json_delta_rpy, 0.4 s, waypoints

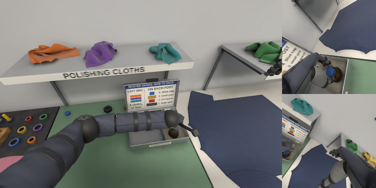R 428 -436 448, 0 0 -100, 100 0 0, 96, tips 15 -12 123, 21 106 124, 4 106 125, -13 107 122, -28 104 102. L 498 -189 82, 0 0 -100, -81 59 0, 24, tips 14 -27 124, 24 -66 125, 6 -68 125, -10 -43 56, -22 -42 50. Head 0 43. Camera 133 -1 679, 73 0 -68, 0 -100 0

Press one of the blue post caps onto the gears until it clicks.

{"right": {"position": {"x": 0.4, "y": 1.0, "z": 0.2}}, "left": {"position": {"x": -1.0, "y": 0.5, "z": 0.5}, "rotation": {"roll": 0.0, "pitch": 0.4, "yaw": 0.3}, "grip": 0.34, "thumb": {"thumb_x": -0.2, "thumb_y": 4.8, "thumb_z": 0.1}, "index": {"index_x": 0.3, "index_y": -5.1, "index_z": 0.3}, "middle": {"middle_x": 0.0, "middle_y": -4.2, "middle_z": 0.3}, "ring": {"ring_x": 0.4, "ring_y": 1.5, "ring_z": 1.4}, "little": {"little_x": 1.0, "little_y": 1.6, "little_z": 1.6}}}
